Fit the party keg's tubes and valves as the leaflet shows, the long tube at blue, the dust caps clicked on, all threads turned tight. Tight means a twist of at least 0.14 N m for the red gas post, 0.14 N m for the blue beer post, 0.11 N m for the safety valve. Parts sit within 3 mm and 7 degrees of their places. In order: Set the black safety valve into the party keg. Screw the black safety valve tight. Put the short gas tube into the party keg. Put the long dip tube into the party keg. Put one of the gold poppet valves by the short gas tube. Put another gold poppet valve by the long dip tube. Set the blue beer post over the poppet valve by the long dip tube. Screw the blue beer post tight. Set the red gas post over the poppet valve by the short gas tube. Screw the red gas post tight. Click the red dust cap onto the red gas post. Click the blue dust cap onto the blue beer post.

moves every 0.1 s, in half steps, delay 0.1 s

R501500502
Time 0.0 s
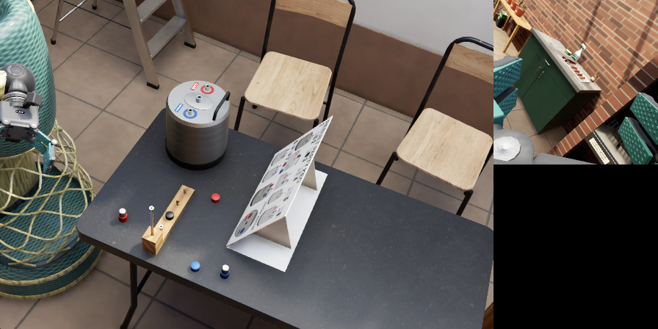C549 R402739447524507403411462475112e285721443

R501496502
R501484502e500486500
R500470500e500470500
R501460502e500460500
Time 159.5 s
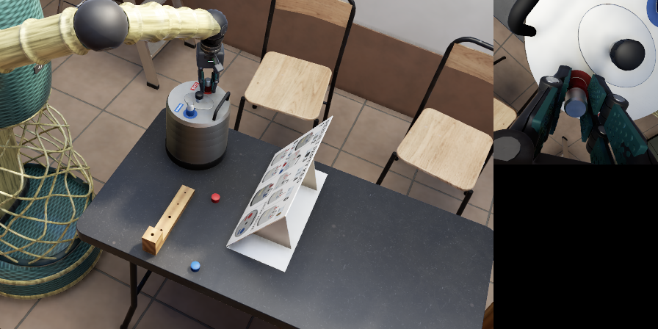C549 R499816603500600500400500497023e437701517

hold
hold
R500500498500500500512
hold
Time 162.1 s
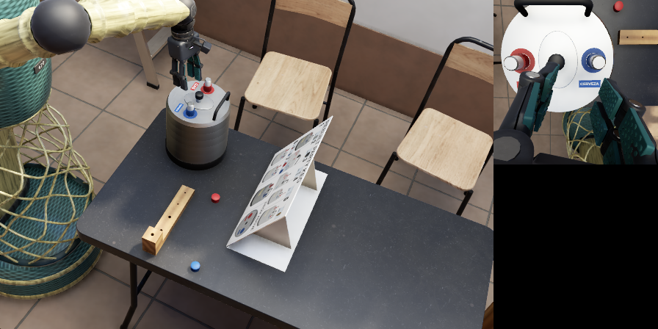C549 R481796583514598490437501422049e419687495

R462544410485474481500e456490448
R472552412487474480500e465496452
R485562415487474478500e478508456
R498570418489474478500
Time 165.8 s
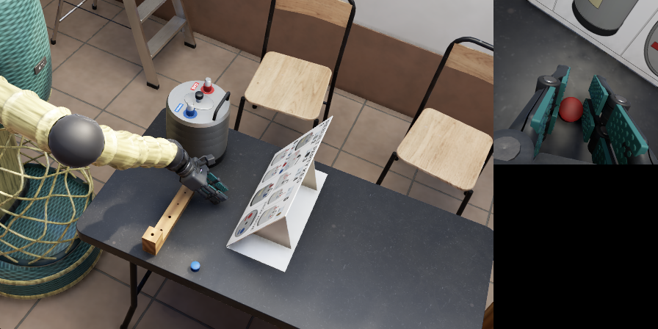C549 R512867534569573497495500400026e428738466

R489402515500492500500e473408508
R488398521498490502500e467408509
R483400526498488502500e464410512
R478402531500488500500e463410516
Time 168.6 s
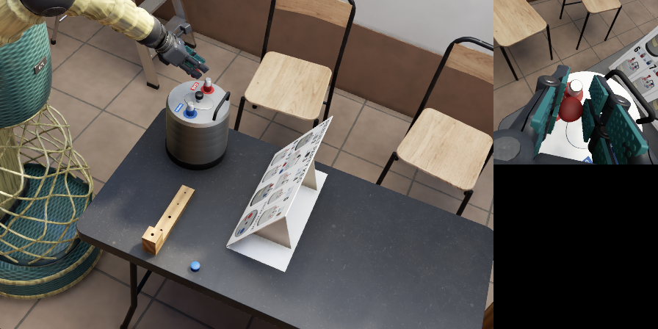C549 R490798601565572523533500405026e413674509

hold
hold
R526502507
R550506514
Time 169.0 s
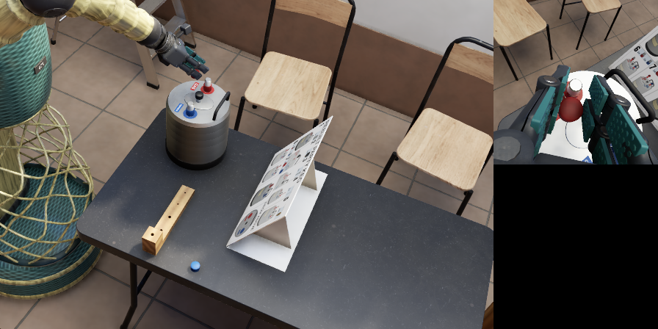C549 R490798601565572523533500405026e413674509

R552518513
R537524510
R517516504
hold
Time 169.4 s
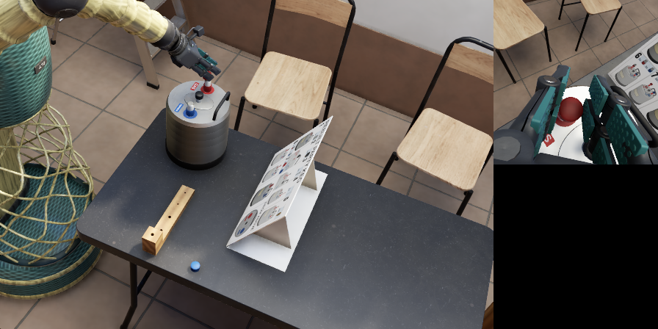C549 R500802603565573522533500405026e419678514

hold
hold
hold
R502504500
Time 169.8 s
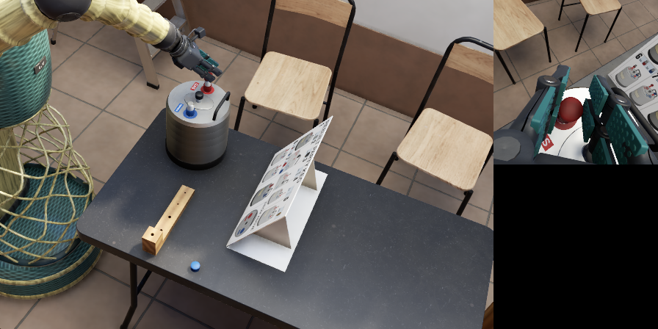C549 R500802603565572523533500405026e420679513

R500506500
R500506502
R500506502
R500508500
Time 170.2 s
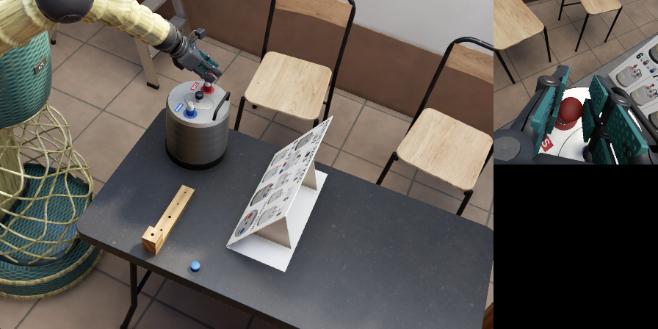C549 R501803603565572523533500405026e420680513

R498510500
R500514500
R502512500
R500506500
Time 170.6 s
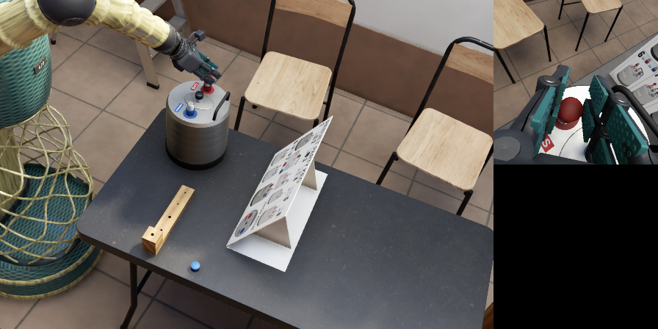C549 R500805604565573522533500405026e422682513

R500504500500500500500
R500504502
R500506500
R500508500
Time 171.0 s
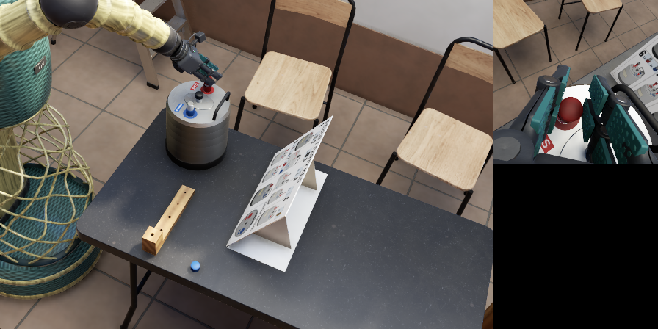C549 R500806603565573523533500405026e422683512

R500510500
R500500500
hold
hold
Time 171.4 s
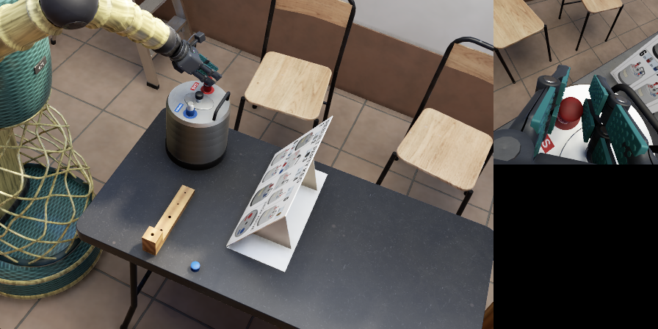C549 R500807603565573523533500405026e423683512

hold
hold
hold
hold
R500496500
hold
hold
R500500500
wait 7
R500500500500500500512
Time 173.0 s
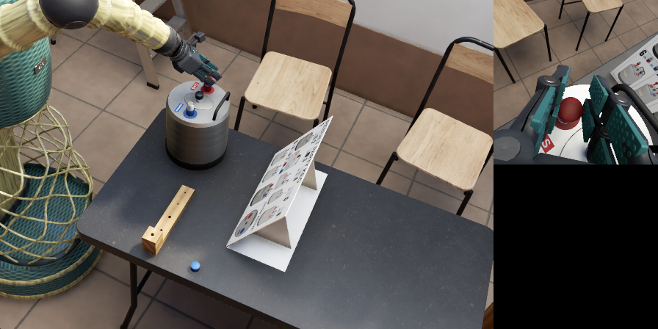C549 R500807603565573523533500405026e423683512

hold
hold
hold
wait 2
R491474498
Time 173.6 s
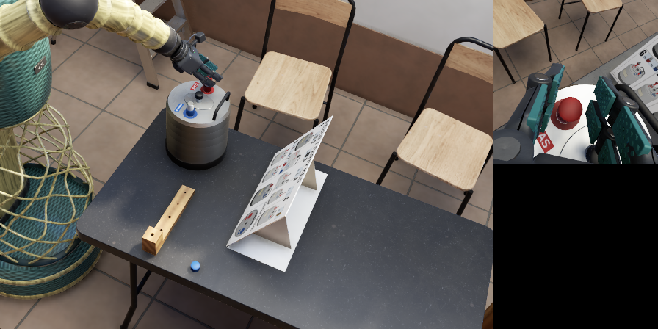C549 R500807603565573523533500405038e423683512

R485452487
R485450460500504500500
R491468430500508500500
R498486408500516502500e461480453
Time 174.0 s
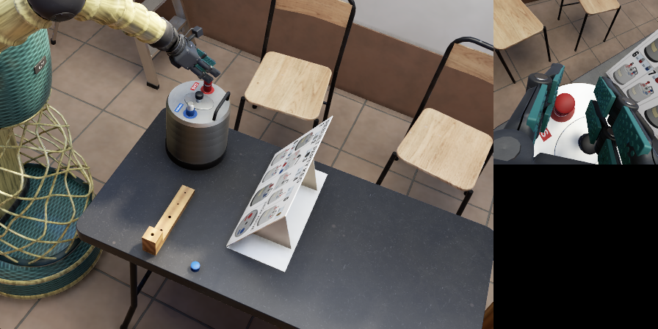C549 R498799599565573522531500405038e416677509

R499502396498522502510e468488456
R498510398498526500500e476500454
R498518398498528500500e481508453
R497524394498530502500e486512456
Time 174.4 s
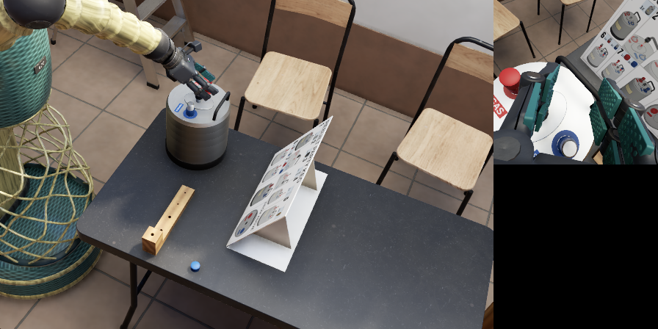C549 R498798578567573512517501401048e409675498

R496528397500530502500e489514457
R492532399498530500500
R492536399498530500500
R493538403498528500500
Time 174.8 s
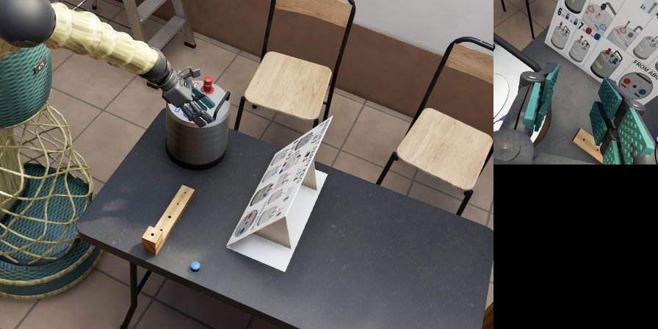C549 R497804554568574497495501400048e406678487

R491542402498530502500
R489544404500530502500
R488546406500528500500e498530464
R486548409498522500500
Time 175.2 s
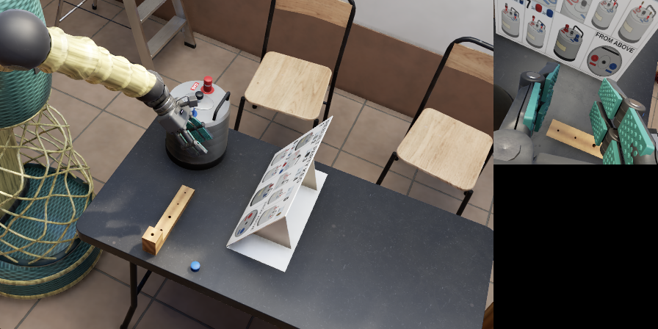C549 R495813532564574482473501404048e405685477

R486550411498516500500
R486552409
R484556411
R485556413500502500500
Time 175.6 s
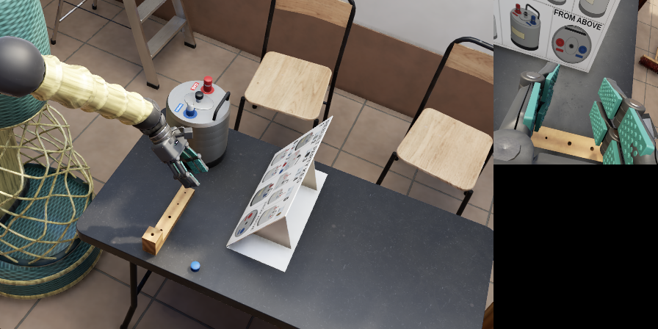C549 R492825512562574474461500408048e402693466

R486560417e480546445
R486562419
R484564419
R487566421
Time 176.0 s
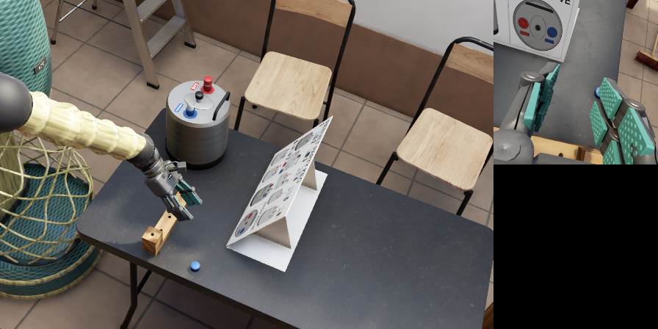C549 R489838493561575474461500408048e398704453

R490568428
R498560445
R504548462e502538483
R506526480
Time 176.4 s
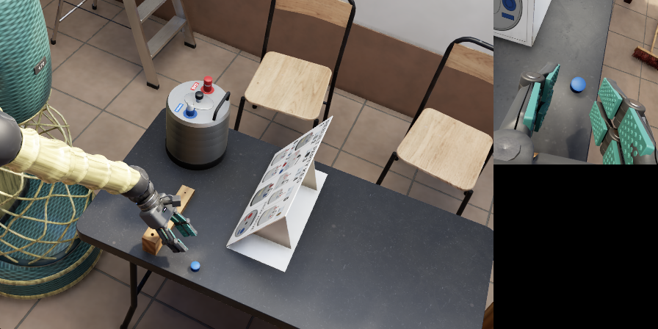C549 R487853477561575474461500408048e394717442

hold
hold
hold
R500500500
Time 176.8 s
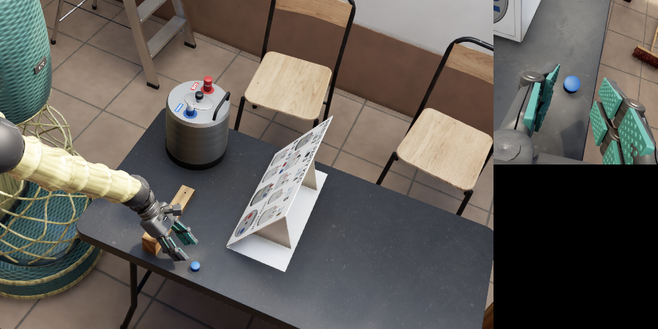C549 R488856474561574474461500408048e394719442

hold
R508508498
R521522493
R534536488
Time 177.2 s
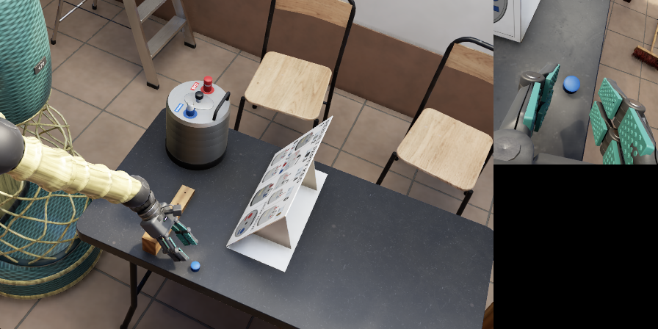C549 R488857474561574474461500408048e395720442

R540544485
R538544486
R530538487
R519524492
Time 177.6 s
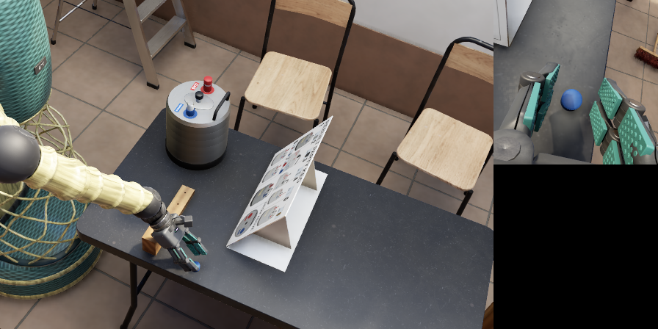C549 R497866471561575474461500408048e401728443

R507510496
hold
hold
R500498502500500500460
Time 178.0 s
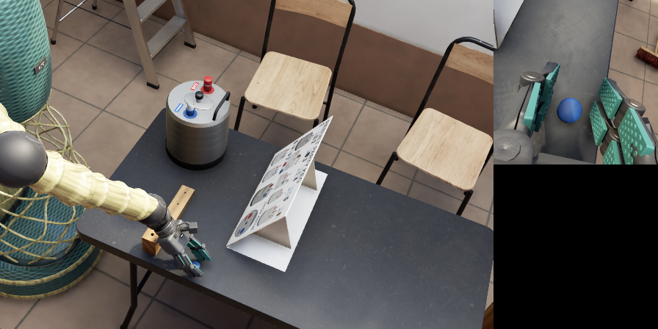C549 R499869469561574474461500408048e403731444

R500500502500500500460
R500500502500500500460
R500498500500500500471
R500498500
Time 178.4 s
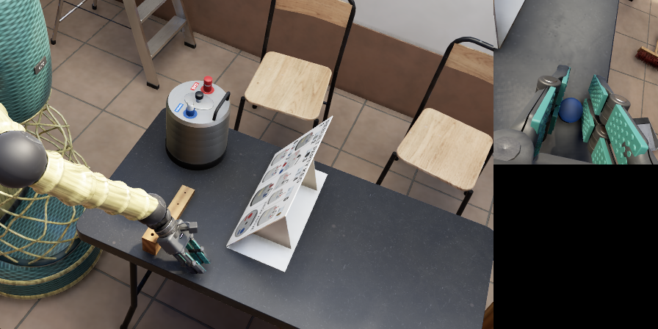C549 R499869470561575474461500408025e403731444

hold
hold
R497472507e497474507
R496444517500498500500e490446512
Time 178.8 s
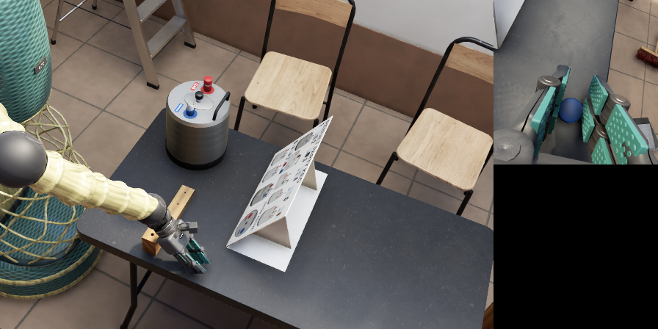C549 R499869470561575474461500408026e403731444

R488426539500496500500
R483424561498492500500
R481426570498488500500
R480432576500484502500
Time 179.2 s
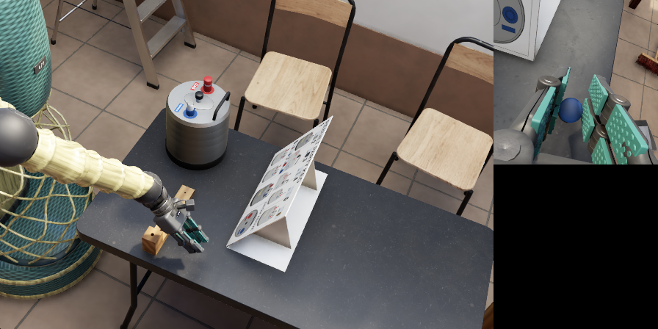C549 R496852480563574477465500406026e400718446

R479434580500482502500
R477436583500482500500e490440529
R478436585500480500500
R480438584500480500500
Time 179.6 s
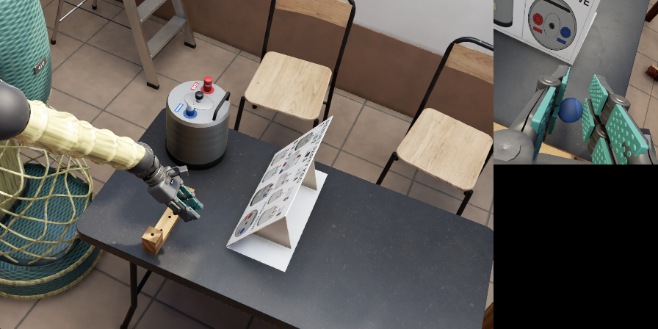C549 R491838498565574485478500402026e397705452

R480442586500482500500
R480442586500482502500
R481444588502480502500e493444543
R479442591502480500500
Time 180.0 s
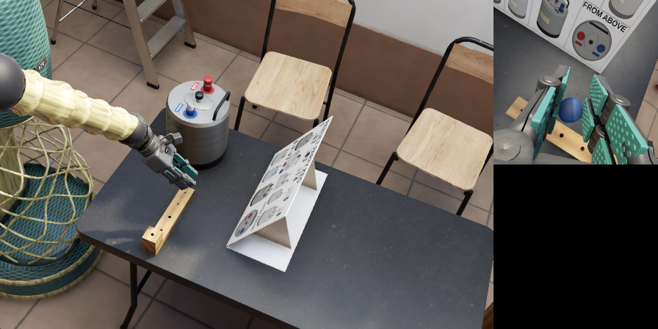C549 R486825517566575495492500400026e395693459

R481444588500482500500
R483446588500482500500
R481448592500480500500
R483450592500482500500e496450558
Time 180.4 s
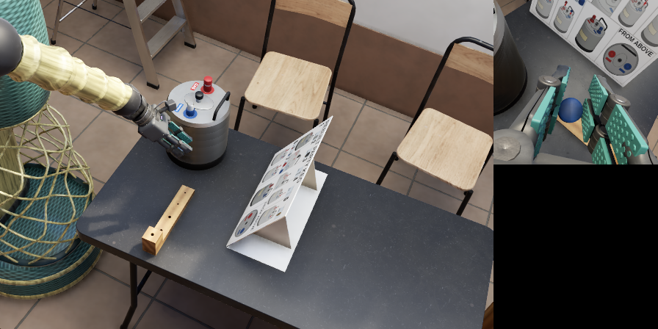C549 R482813536567574504507500400026e394681470

R484452594500484502500e496448566
R486454595500486502500e499452568
R491456596502490500500e503454577
R494462595e507460580
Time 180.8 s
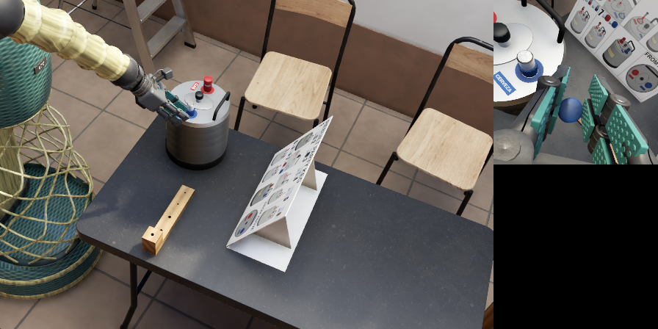C549 R478802557565575512518500402026e393670484

R502476584500498500500e516476570
R509490561e520488553
R509498533e514496526
Re505502503
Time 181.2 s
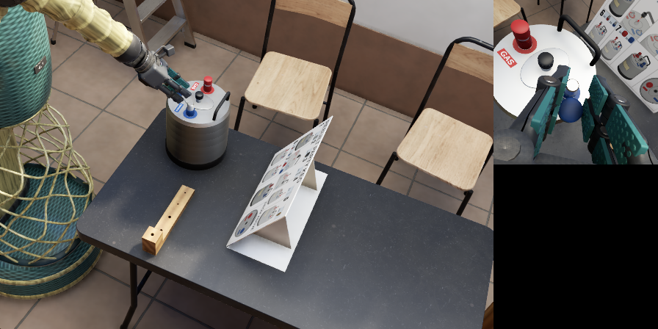C549 R479798574565575512519500402026e396664500

hold
R498498498
hold
hold
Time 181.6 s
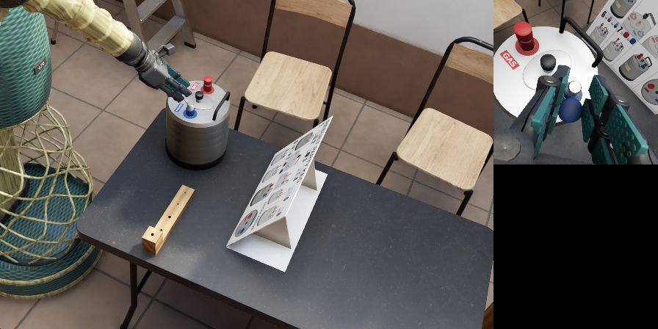C549 R479797574565575513519500402026e397664501

R525502503
R548508504
R548520506
R534526505
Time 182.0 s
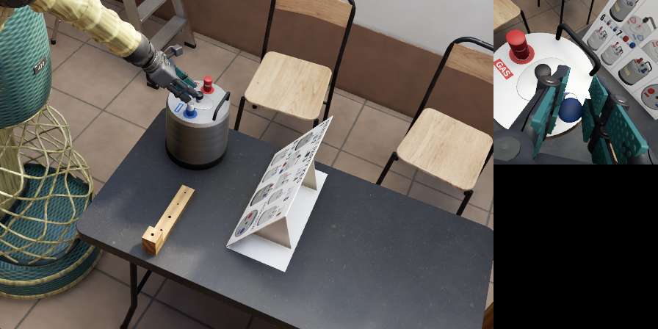C549 R485799574565575513519500402026e399665503

R517516502
hold
hold
hold
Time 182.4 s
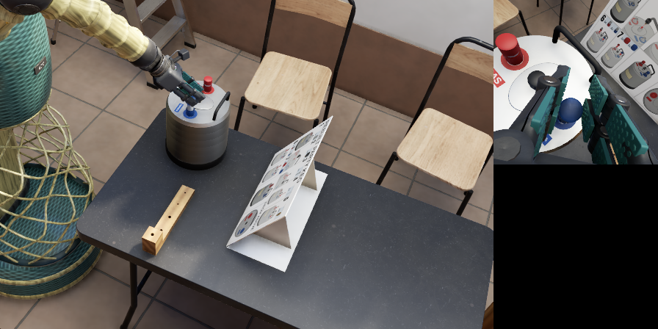C549 R489802575565575513519500402026e404669503

R500502500
R500504500
R500504500
R500506502
